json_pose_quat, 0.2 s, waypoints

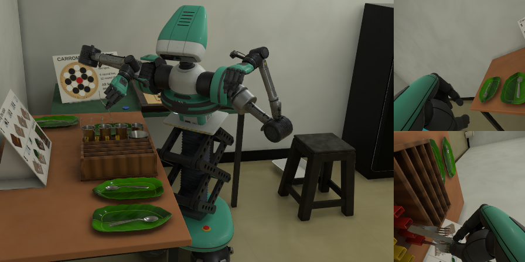R 478 -164 226, 47 -46 -75, 73 68 4, 0, tips 16 33 125, 17 52 126, 6 44 69, -10 41 61, -22 40 55. L 370 330 350, 47 -9 -88, -87 14 -48, 8, tips 15 -30 125, 15 -63 126, 7 -44 74, -10 -40 66, -21 -39 59. Base. Camera 1879 970 816, -83 -42 -36, -47 88 4
{"right": {"position": [0.478, -0.164, 0.226], "rotation": [0.332, 0.382, 0.854, -0.122], "gripper": 0.000, "thumb": [0.016, 0.033, 0.125], "index": [0.017, 0.052, 0.126], "middle": [0.006, 0.044, 0.069], "ring": [-0.010, 0.041, 0.061], "little": [-0.022, 0.040, 0.055]}, "left": {"position": [0.370, 0.330, 0.350], "rotation": [0.156, -0.626, 0.740, -0.189], "gripper": 0.008, "thumb": [0.015, -0.030, 0.125], "index": [0.015, -0.063, 0.126], "middle": [0.007, -0.044, 0.074], "ring": [-0.010, -0.040, 0.066], "little": [-0.021, -0.039, 0.059]}, "base": [0.000, 0.000, 0.000]}

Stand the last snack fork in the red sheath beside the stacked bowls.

{"right": {"position": [0.479, -0.124, 0.210], "rotation": [0.413, 0.377, 0.815, -0.154], "thumb": [0.017, 0.041, 0.123], "index": [0.017, 0.050, 0.124], "little": [-0.021, 0.040, 0.056]}, "left": {"rotation": [0.156, -0.626, 0.740, -0.190], "gripper": 0.009, "index": [0.015, -0.064, 0.126], "little": [-0.022, -0.040, 0.059]}}
